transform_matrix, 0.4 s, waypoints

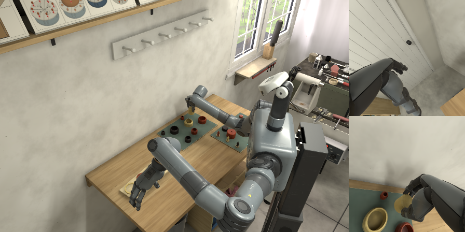R 502 -614 984, 0 -1 -100, 50 -86 1, 33, tips 10 21 123, 26 70 124, 6 72 124, -14 43 56. L 507 340 1230, 0 -1 -100, -56 -83 1, 96, tips 17 13 122, 29 -106 123, 6 -107 125, -18 -107 121. Camera 237 1043 2169, 18 -78 -60, -97 -24 2
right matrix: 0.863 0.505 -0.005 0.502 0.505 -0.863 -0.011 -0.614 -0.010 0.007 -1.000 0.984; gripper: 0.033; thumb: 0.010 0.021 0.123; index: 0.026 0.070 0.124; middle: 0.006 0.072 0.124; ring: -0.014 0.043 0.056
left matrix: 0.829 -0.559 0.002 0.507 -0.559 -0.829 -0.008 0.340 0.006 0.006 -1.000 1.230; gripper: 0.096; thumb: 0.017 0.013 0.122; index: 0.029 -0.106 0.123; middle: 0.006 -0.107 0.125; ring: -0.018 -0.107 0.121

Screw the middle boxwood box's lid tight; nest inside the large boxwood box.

right matrix: 0.396 0.918 0.003 0.503 0.918 -0.396 -0.002 -0.567 -0.001 0.004 -1.000 0.988; gripper: 0.019; thumb: 0.017 0.059 0.110; index: 0.025 0.052 0.119; middle: 0.006 0.053 0.117
left matrix: 0.829 -0.559 0.003 0.507 -0.559 -0.829 -0.008 0.339 0.007 0.005 -1.000 1.230
